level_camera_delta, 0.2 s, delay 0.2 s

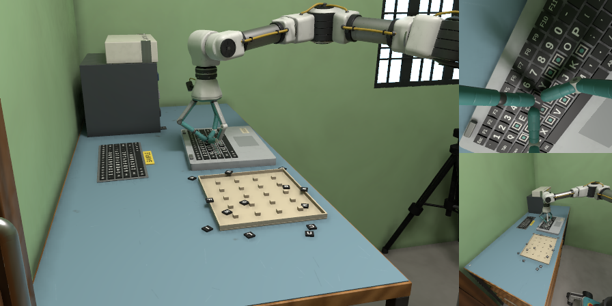R -64 402 1209, 0 100 0, 99 0 17, 12, tips 0 -8 166, 14 6 168, -13 5 167. Base. Camera 415, 0 33 95, 100 0 0

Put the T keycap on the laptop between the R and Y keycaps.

R499510498500498500488t500501499i493498497m506499497 B500500500
